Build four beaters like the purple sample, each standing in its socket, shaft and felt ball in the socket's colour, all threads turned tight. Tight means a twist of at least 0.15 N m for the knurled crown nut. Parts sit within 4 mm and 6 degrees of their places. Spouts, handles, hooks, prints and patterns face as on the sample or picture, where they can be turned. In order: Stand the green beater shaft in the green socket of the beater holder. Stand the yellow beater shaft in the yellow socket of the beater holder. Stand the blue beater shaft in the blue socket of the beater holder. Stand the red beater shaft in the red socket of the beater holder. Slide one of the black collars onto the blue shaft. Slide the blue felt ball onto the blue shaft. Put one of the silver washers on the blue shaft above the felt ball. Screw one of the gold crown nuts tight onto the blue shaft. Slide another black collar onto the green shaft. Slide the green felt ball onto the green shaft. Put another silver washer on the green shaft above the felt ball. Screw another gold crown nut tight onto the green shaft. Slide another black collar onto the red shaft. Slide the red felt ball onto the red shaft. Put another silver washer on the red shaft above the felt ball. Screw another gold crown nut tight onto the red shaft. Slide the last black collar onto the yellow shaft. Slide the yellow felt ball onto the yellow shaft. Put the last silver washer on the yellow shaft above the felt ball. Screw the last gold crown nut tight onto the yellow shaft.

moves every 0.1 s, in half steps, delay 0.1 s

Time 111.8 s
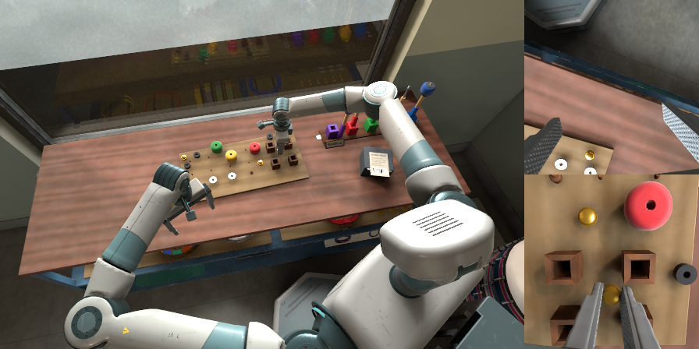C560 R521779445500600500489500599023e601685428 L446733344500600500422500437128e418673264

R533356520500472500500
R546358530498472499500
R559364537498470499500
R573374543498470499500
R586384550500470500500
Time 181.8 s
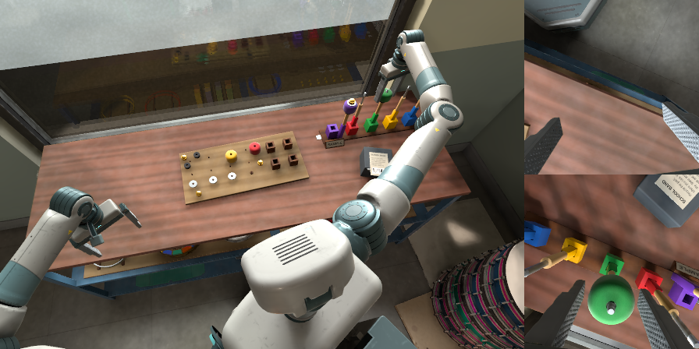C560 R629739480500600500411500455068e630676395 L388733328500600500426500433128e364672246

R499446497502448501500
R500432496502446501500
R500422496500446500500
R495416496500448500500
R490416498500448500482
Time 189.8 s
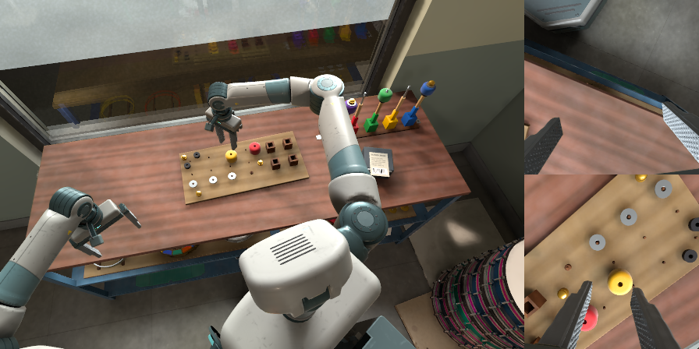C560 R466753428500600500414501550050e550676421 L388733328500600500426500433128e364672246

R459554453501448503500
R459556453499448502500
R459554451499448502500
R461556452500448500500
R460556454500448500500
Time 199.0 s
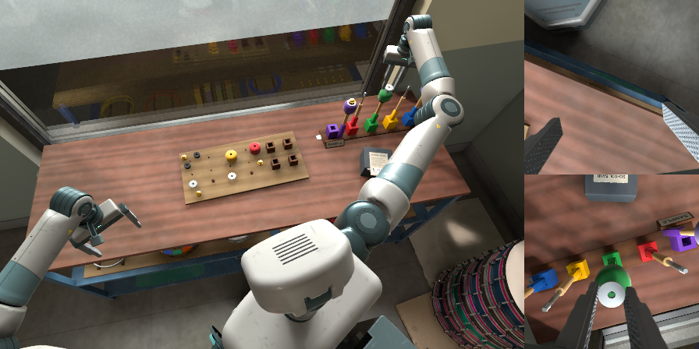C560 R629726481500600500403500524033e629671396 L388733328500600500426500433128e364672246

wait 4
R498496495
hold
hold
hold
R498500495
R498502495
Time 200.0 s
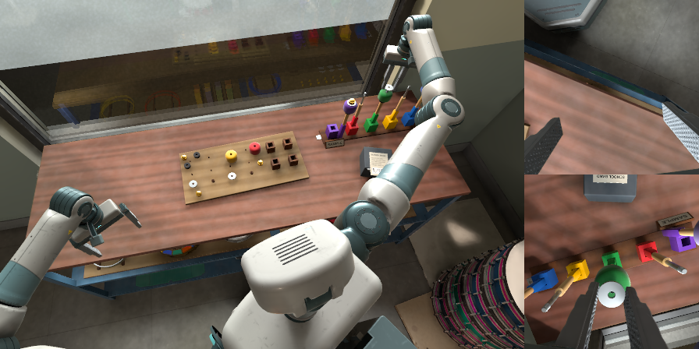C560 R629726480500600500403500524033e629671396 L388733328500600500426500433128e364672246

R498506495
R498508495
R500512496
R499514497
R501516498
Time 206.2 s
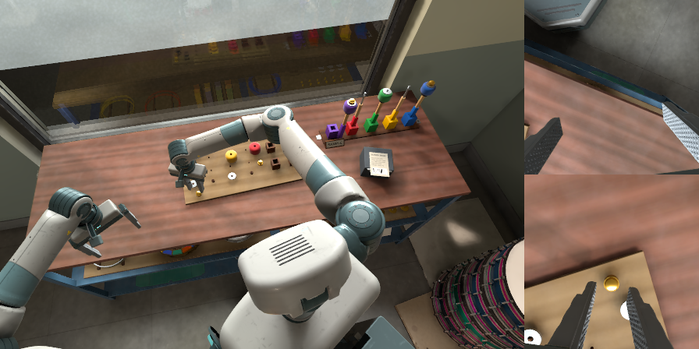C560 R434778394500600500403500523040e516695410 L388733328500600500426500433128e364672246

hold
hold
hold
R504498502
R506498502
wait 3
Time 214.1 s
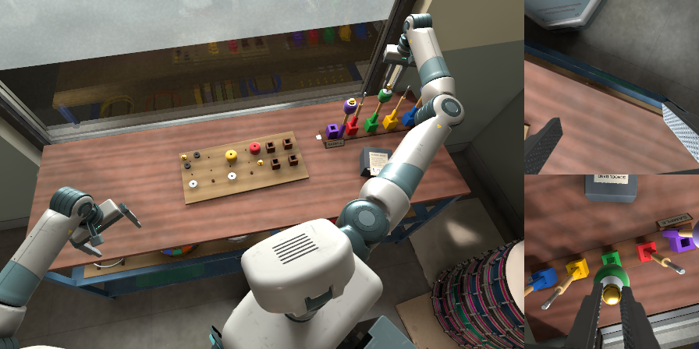C560 R629725480500600500403500523023e629671396 L388733328500600500426500433128e364672246

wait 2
R500500496500488500500
R500502496500478500500
R500506496502478501500
R502508496
R502512496
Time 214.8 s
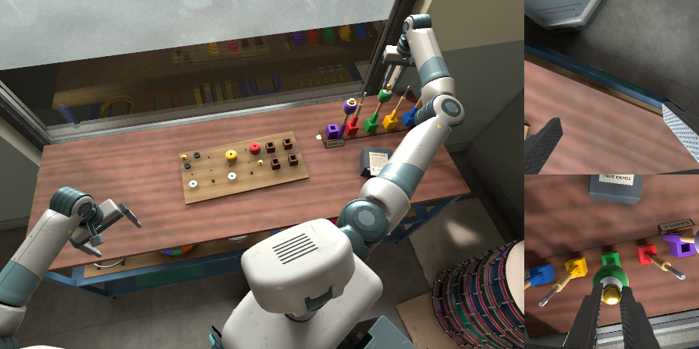C560 R628726480500600500401500513023e630671396 L388733328500600500426500433128e364672246

R502512496
hold
hold
hold
R499500497500546500500
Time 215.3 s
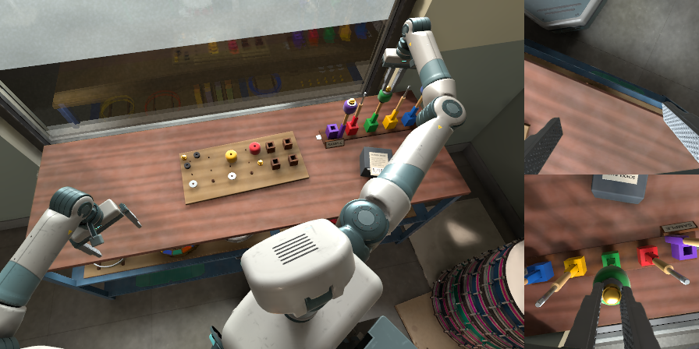C560 R629728480500600500401500512023e630672395 L388733328500600500426500433128e364672246

R499500497500592500500
R499500497500632500500
R500500496500646500500
R500500496500652500500
R500500496500652500500
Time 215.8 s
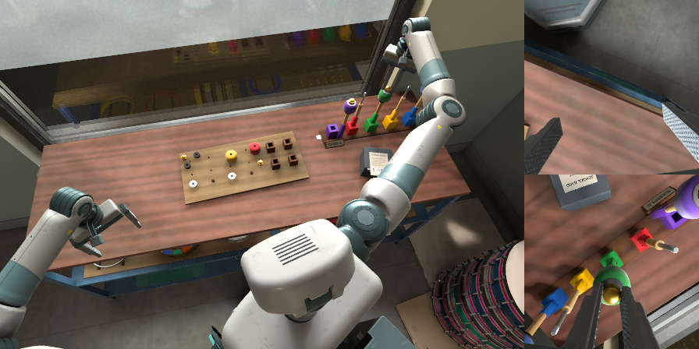C560 R629728480500600500430500571023e630672395 L388733328500600500426500433128e364672246

R501500498499654502500
R499500497500654500500
R499500497500654500500
R499500497500654500500
R500500496500654500500
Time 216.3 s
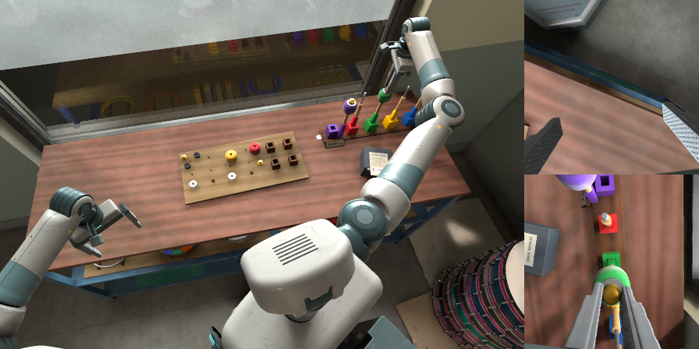C560 R629728480501600500525500597023e629672396 L388733328500600500426500433128e364672246

R500500496500654500500
R500500496500654500500
R499500497500654500500
R499500497500654500500
R499500497500654500500
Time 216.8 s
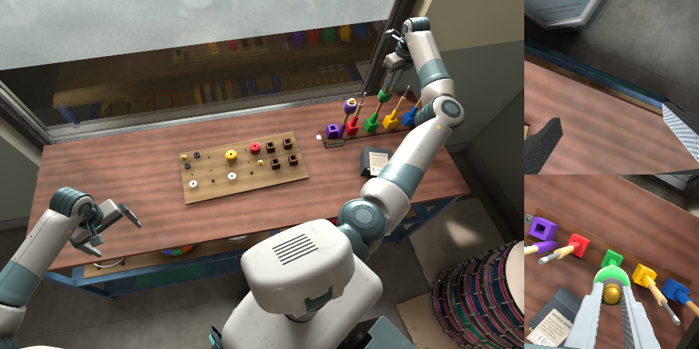C560 R629728480500600500596500527023e629672396 L388733328500600500426500433128e364672246

R500500496500654500500
R500500496500654500500
R499500497500654500500
R499500497500654500500
R499500497500654500500
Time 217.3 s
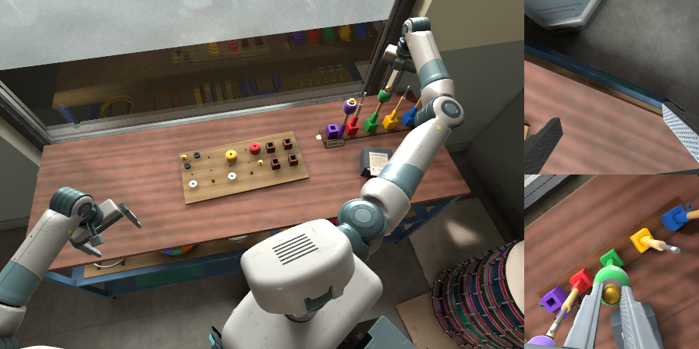C560 R629728480500600500572500430023e629672396 L388733328500600500426500433128e364672246

R499500497500652500500
R501500498500652500500
R501500498500654500500
R499500497500654500500
R499500497500654500500
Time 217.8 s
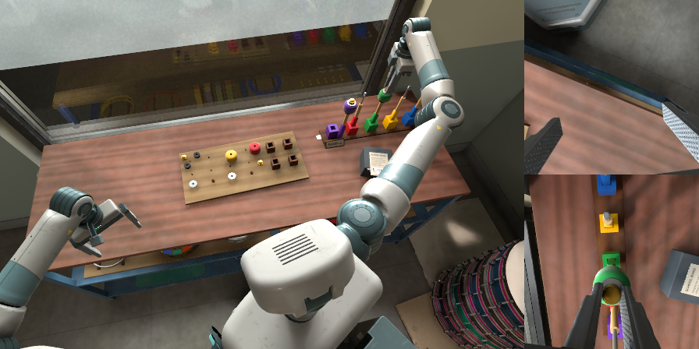C560 R629728480500600500477500403023e630673396 L388733328500600500426500433128e364672246

R500500496500654500500
R500500496500646500500
R500500496500612500500
R499500497500570500510
R499500497500534500508
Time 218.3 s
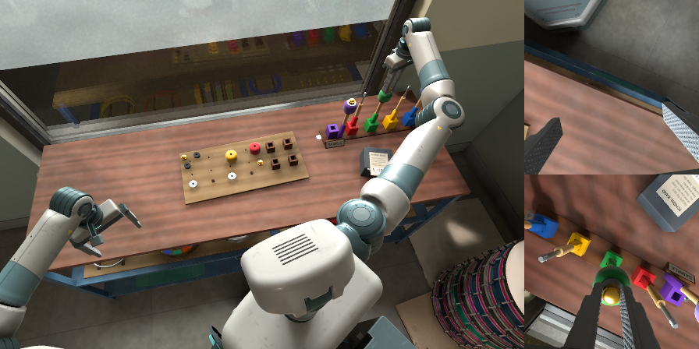C560 R629728480500600500408500461023e630673395 L388733328500600500426500433128e364672246

hold
hold
R500496496500502500500
hold
hold
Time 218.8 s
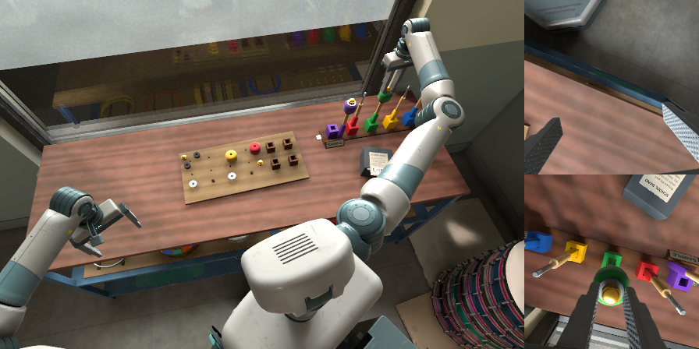C560 R629729480500600500404500470031e630673395 L388733328500600500426500433128e364672246

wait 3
R502496496
Re499494502
hold
hold
R500498496
hold
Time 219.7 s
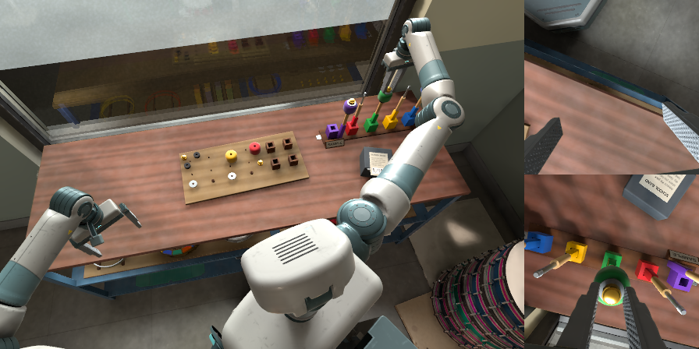C560 R629729480500600500404500470031e630673395 L388733328500600500426500433128e364672246

hold
R500496496500454500500
R502496496500408500500
R502496496500368500500
R500498496500354500500
R500498496500348500500
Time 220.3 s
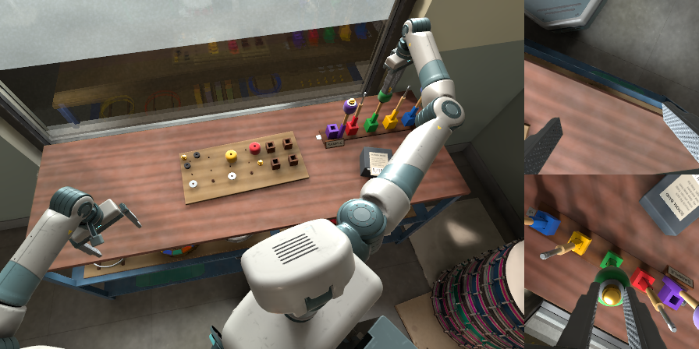C560 R629729480500600500428500430031e630673395 L388733328500600500426500433128e364672246

R499496497500348500500
R499496497500346500500
R499496497502348501500
R499496497502346501500
R500496496502348501500
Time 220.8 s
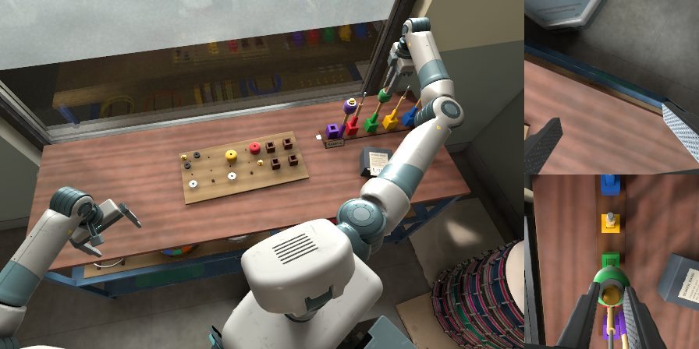C560 R629729480500600500524500403031e630673395 L388733328500600500426500433128e364672246

R502496496500346500500
R502498496500348500500
R499498497500346500500
R499498497500348500500
R499496497500346500500
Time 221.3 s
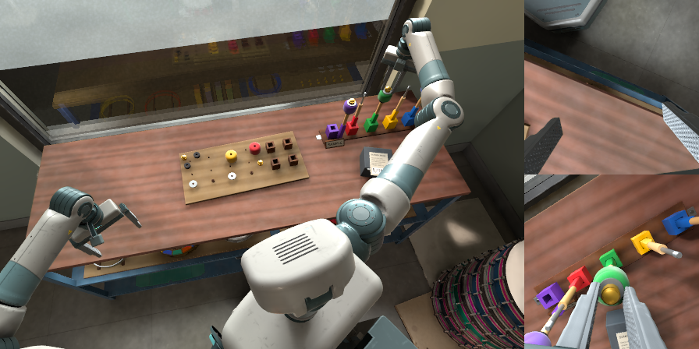C560 R629729480500600499596500472031e630673396 L388733328500600500426500433128e364672246

R500496496500348500500
R500496496500348500500
R500496496500348500500
R499496497500346500500
R499496497500346500500
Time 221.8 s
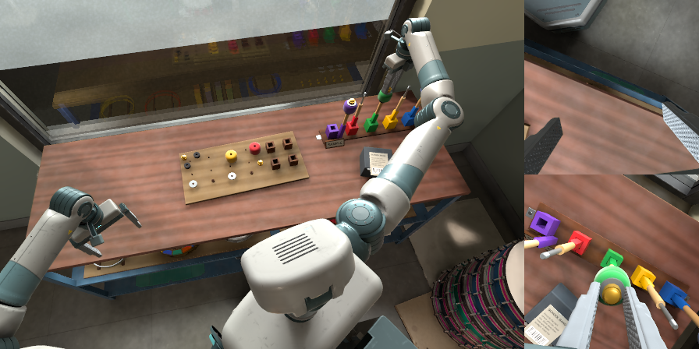C560 R629728480500600500573500569031e630673395 L388733328500600500426500433128e364672246

R499496497500346500500
R500498496500348500500
R502498496500348500500
R502496496499348502500
R500496496499346502500
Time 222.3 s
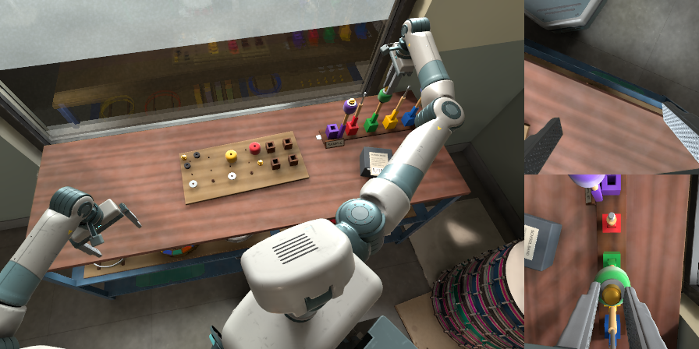C560 R629728480501600500477500597031e630673395 L388733328500600500426500433128e364672246

R499496497500346500500
R499498497500346500500
R499496497500356500500
R500496496500394500500
hold
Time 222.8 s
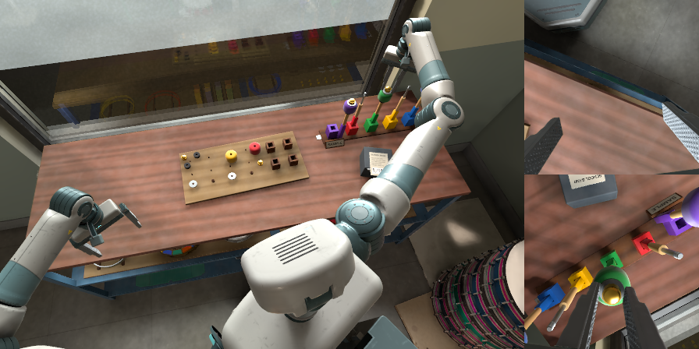C560 R629728480500600500403500524031e630673396 L388733328500600500426500433128e364672246

hold
R500498496500492500469
hold
hold
hold
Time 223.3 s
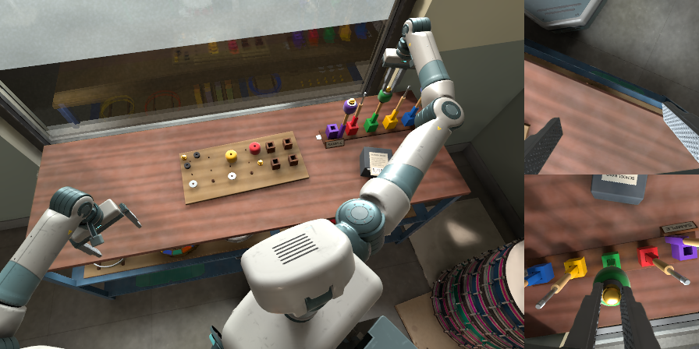C560 R629728480500600500401500513023e630673395 L388733328500600500426500433128e364672246

hold
hold
R501498498500546500500
R501498498500592500500
R501498498500632500500
R500498496500646500500
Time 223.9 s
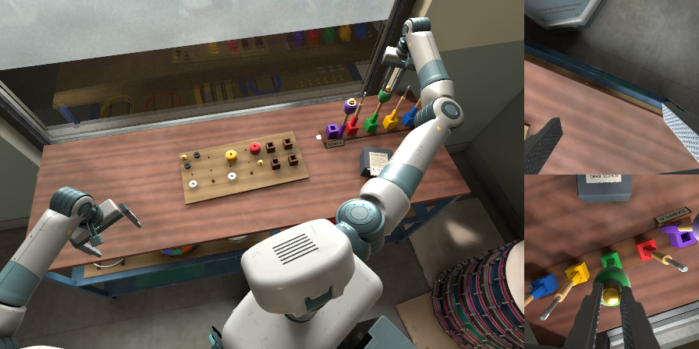C560 R629728480500600500412500548023e629673396 L388733328500600500426500433128e364672246

R500498496500650500500
R500498496501652498500
R500498496500652500500
R500498496500652500500
R502498496500652500500
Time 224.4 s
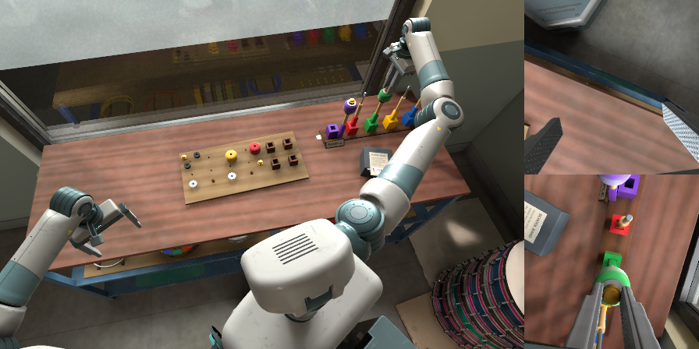C560 R629728480500600500496500600023e630673395 L388733328500600500426500433128e364672246

R502498496500652500500
R500498496500652500500
R500498496500652500500
R500498496500652500500
R500498496500652500500
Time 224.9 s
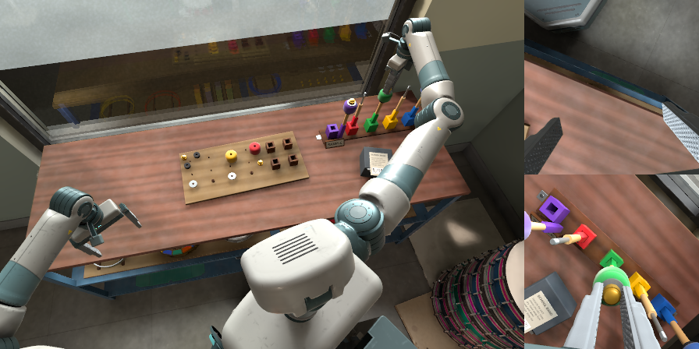C560 R629728480500600500584500554023e630674395 L388733328500600500426500433128e364672246

R500498496498652499500
R500498496498652499500
R500498496500652500500
R500498496500652500500
R500498496500652500500
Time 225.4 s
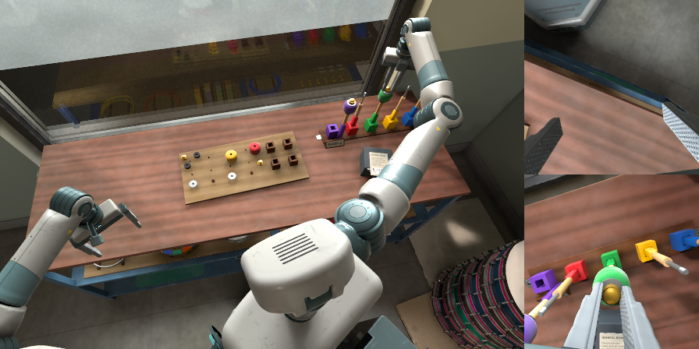C560 R629728480500600500589500455023e630674396 L388733328500600500426500433128e364672246

R500498496500654500500
R500498496500654500500
R500500496500652500500
R500500496500652500500
R499500497500652500500
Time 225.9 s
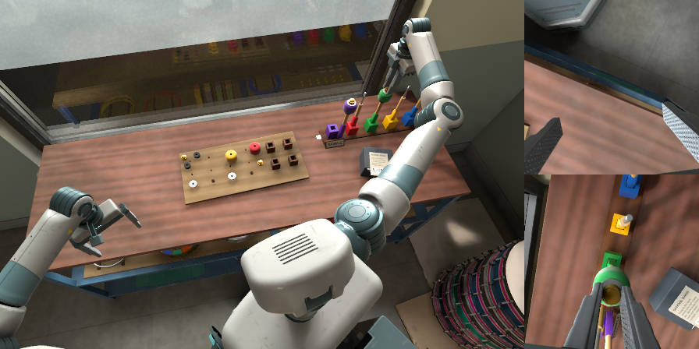C560 R629728480500600500506500400023e630674395 L388733328500600500426500433128e364672246

R499500497500652500500
R499500497500652500500
R500500496500652500500
R500500496500646500500
R502500496500610500500
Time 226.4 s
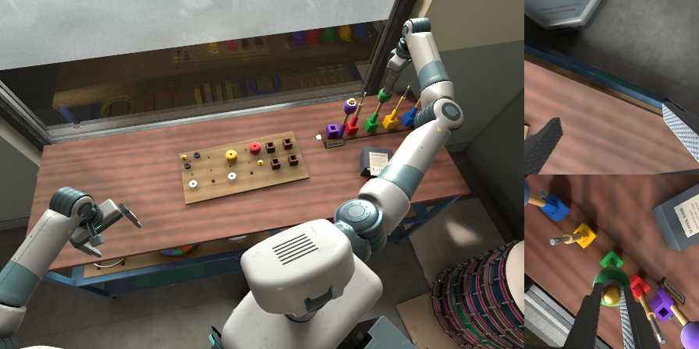C560 R629729480500600501418500443023e630674395 L388733328500600500426500433128e364672246

R501500498500570500510
R499500497500532500508
R499498497
hold
hold
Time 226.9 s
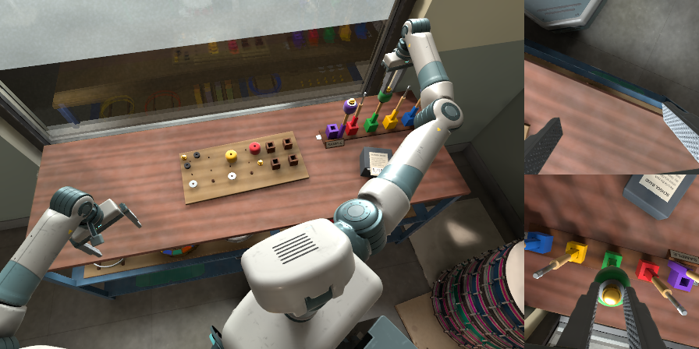C560 R629729480500600500404500471031e630674395 L388733328500600500426500433128e364672246

R500496496500500500500
hold
hold
R500498496500454500500
R500496496500408500500
R500496496500368500500
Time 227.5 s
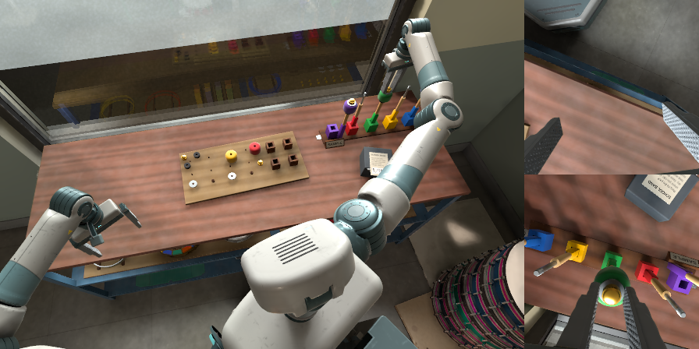C560 R629729480500600500411500454031e630674395 L388733328500600500426500433128e364672246

R500496496500354500500
R500498496500348500500
R500498496500348500500
R500498496500348500500
R499496497500348500500
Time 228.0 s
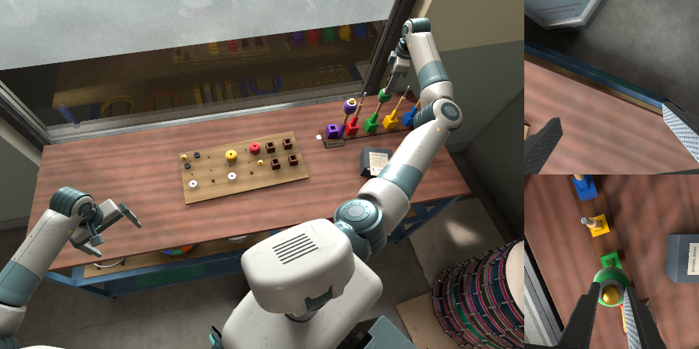C560 R629729480500600500492500400031e630675396 L388733328500600500426500433128e364672246

R501496498500346500500
R501496498500346500500
R502496496502346501500
R500496496502348501500
R500496496502348501500
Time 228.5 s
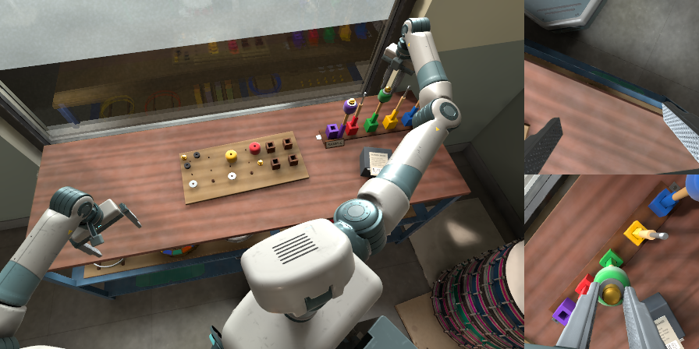C560 R629729480500600500582500443031e629675396 L388733328500600500426500433128e364672246

R500498496500348500500
R500498496500346500500
R499498497500346500500
R500498496500348500500
R502496496500348500500
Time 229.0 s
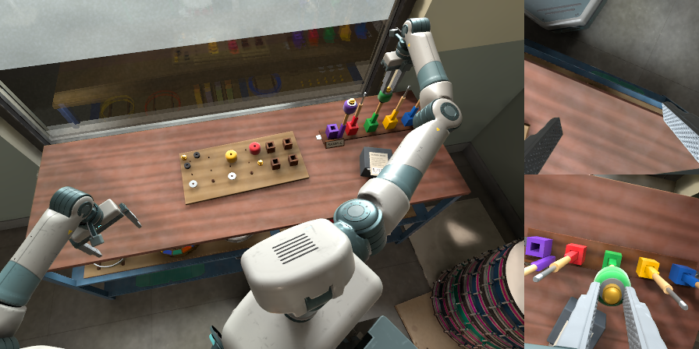C560 R629729480500600500590500543031e629675396 L388733328500600500426500433128e364672246

R500496496500348500500
R502496496500346500500
R499498497500346500500
R500498496500346500500
R500498496500348500500
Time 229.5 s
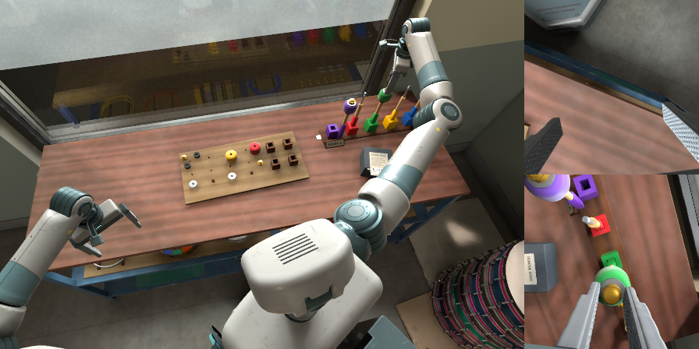C560 R629729480500600500508500600031e629675396 L388733328500600500426500433128e364672246

R500496496500348500500
R500496496500348500500
R499496497500348500500
R499498497500346500500
R499498497500354500500
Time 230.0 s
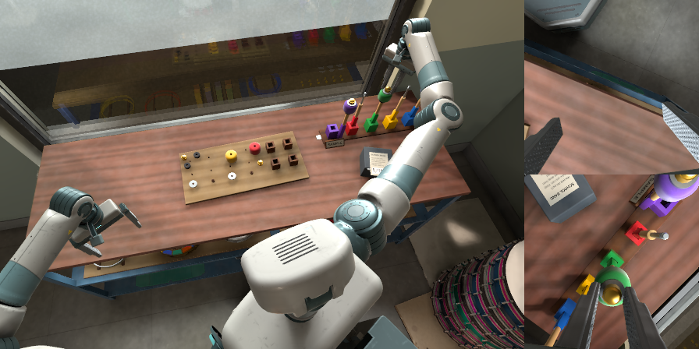C560 R629729480500600500418500557031e630674396 L388733328500600500426500433128e364672246

R500498496500392500500
hold
hold
R500496496500494500469
hold
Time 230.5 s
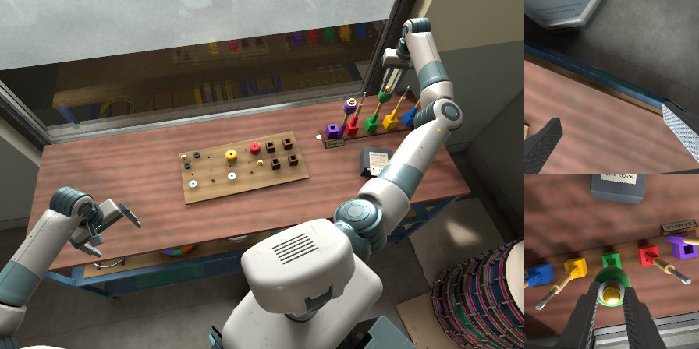C560 R629729480500600500401500514023e630674395 L388733328500600500426500433128e364672246

R499496497500500500500
hold
hold
hold
R500496496500546500500
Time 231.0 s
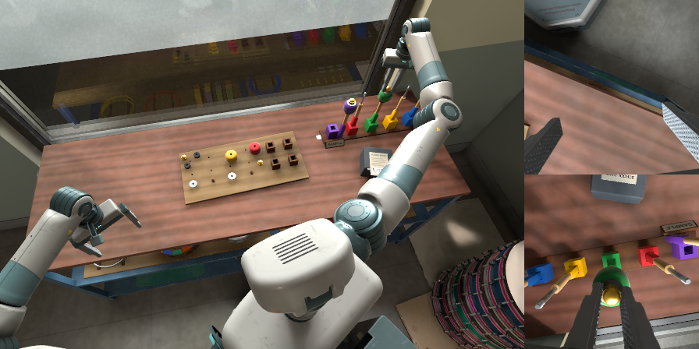C560 R629729480500600500401500514023e629675396 L388733328500600500426500433128e364672246

R500498496500592500500
R500498496500630500500
R500498496502646501500
R502498496502650501500
R502498496500652500500
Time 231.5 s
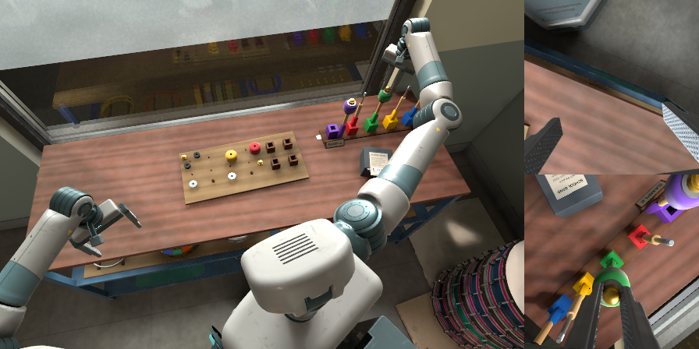C560 R629729480500600500439500579023e630675396 L388733328500600500426500433128e364672246

R502498496500652500500
R500498496500652500500
R500498496500652500500
R500498496500652500500
R500498496500652500500
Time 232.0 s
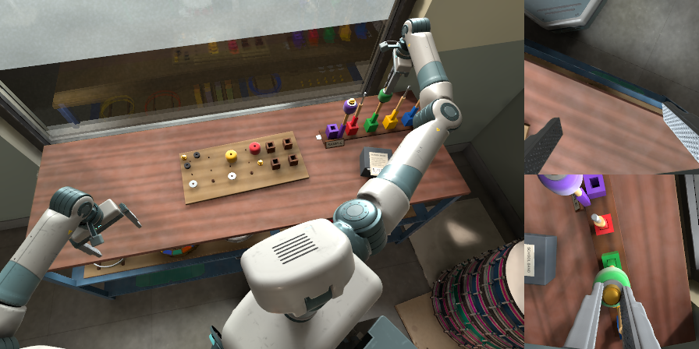C560 R629729480500600500537500593023e629675396 L388733328500600500426500433128e364672246

R500498496500652500500
R500498496500652500500
R500498496500652500500
R500498496500652500500
R500498496500652500500
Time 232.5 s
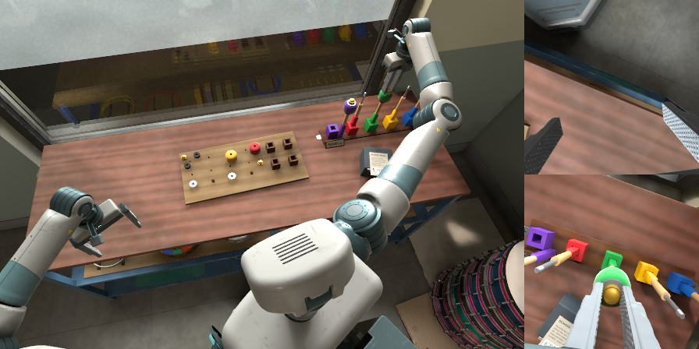C560 R629729480500600500599500515023e629675396 L388733328500600500426500433128e364672246

R500498496500652500500
R500498496498652499500
R500498496498652499500
R500498496500652500500
R500498496500652500500
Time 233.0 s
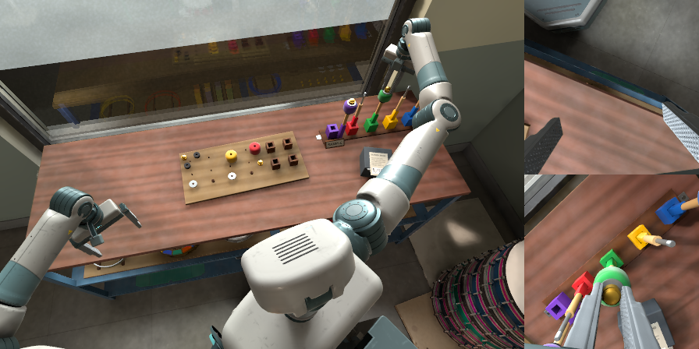C560 R629729480500600500563500423023e629676396 L388733328500600500426500433128e364672246

R500498496500652500500
R500498496500652500500
R500498496500652500500
R500498496500652500500
R500498496500652500500
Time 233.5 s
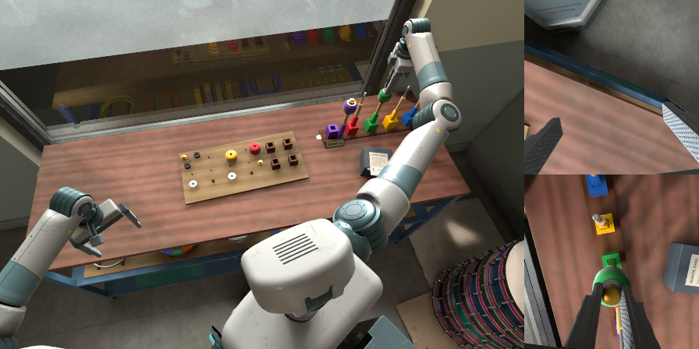C560 R629729480500600500465500406023e629676396 L388733328500600500426500433128e364672246

R500498496500652500500
R500498496500646500500
R500498496500610500500
R500498496500570500510
R500498496500532500508e494492504
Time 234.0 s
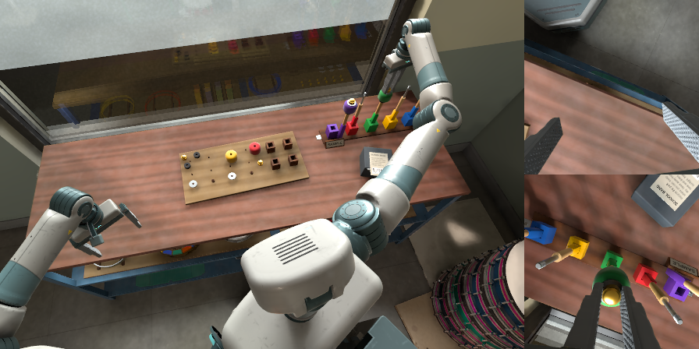C560 R629729480500600500406500466033e630676396 L388733328500600500426500433128e364672246

Re494492504
Re494492504
Re494492504
Re494492504
Re494492504
Re494492504
Re494492504
Re494492504
Re494492504
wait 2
R500498496500454500500
R500498496500408500500
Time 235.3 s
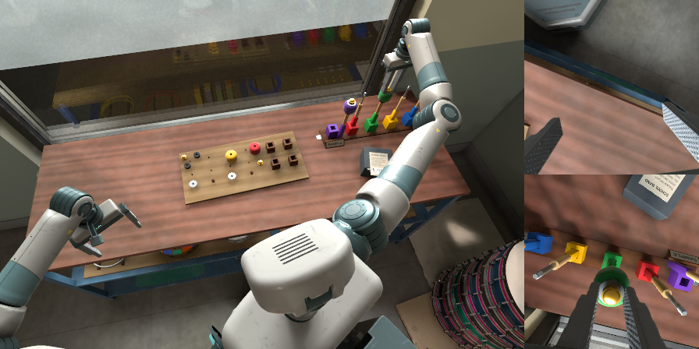C560 R629729480500600500404500471031e630676396 L388733328500600500426500433128e364672246

R500498496500368500500
R500496496500354500500
R500496496500348500500
R500496496500348500500
R500498496500348500500
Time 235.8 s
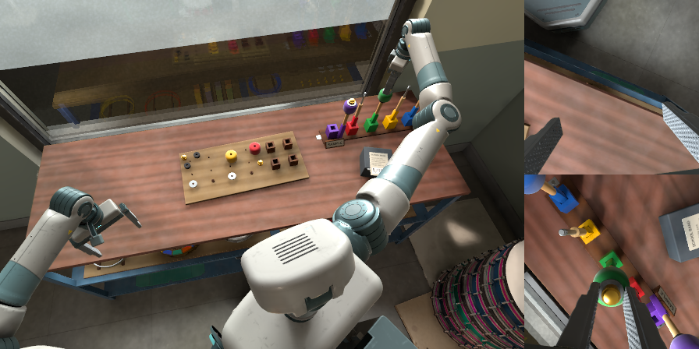C560 R629729480500600500462500407031e629676396 L388733328500600500426500433128e364672246

R502498496500348500500
R502498496500346500500
R501496498500346500500
R499496497502346501500
R499496497502348501500
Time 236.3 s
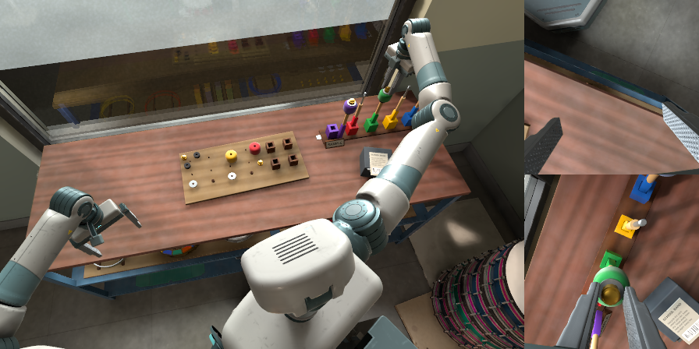C560 R629729480500600499561499421031e629676396 L388733328500600500426500433128e364672246

R500496496502348501500
R500498496500348500500
R500498496500348500500
R500498496500346500500
R500496496500346500500
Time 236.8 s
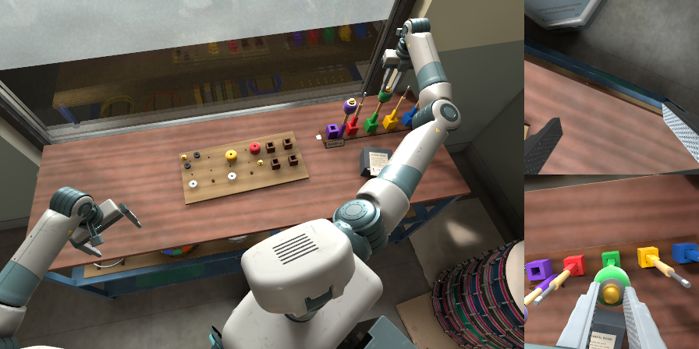C560 R629729480500600500599500513031e629676396 L388733328500600500426500433128e364672246

R500496496500346500500
R500496496500348500500
R500498496500348500500
R500498496500348500500
R500498496500348500500
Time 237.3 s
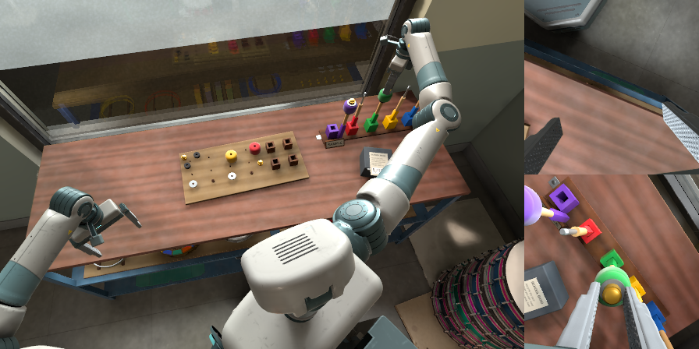C560 R629729480500600500539500592031e629675396 L388733328500600500426500433128e364672246

R500496496500346500500
R500496496500346500500
R500496496500346500500
R500498496500348500500
R500498496500348500500
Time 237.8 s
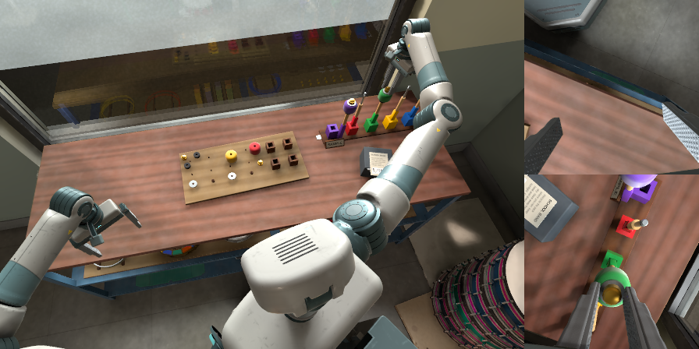C560 R629729480500600500432500573031e630675395 L388733328500600500426500433128e364672246

R500498496500356500500
R500498496500394500500
R501496498500438500500
hold
R499496497500492500469
